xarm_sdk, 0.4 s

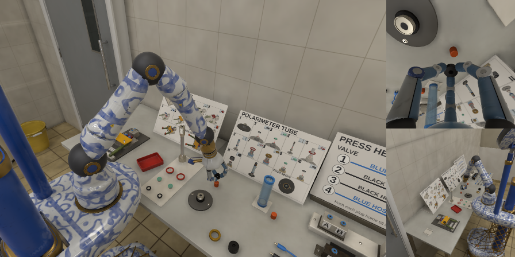R 473 -241 887, 25 -16 -95, 97 9 24, 21, tips 0 -18 146, 17 10 146, -16 9 146. Base. Camera -167 -576 1631, 66 49 -57, 61 -79 2
arm.set_servo_cartesian([473.5, -240.6, 887.0, 165.9, 10.0, 92.7])
arm.set_gripper_position(127)
arm.move_thumb(0.0, -18.0, 145.9)
arm.move_index(16.5, 9.7, 145.5)
arm.move_middle(-16.3, 9.3, 145.8)
base.move(0.0, 0.0, 0.0)

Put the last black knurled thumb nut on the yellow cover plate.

arm.set_servo_cartesian([451.4, -158.6, 913.8, 171.3, 16.0, 128.0])
arm.set_gripper_position(40)
arm.move_thumb(0.0, -5.0, 139.8)
arm.move_index(-0.6, -0.2, 135.1)
arm.move_middle(1.9, -0.5, 135.2)
base.move(0.0, -0.1, 0.0)
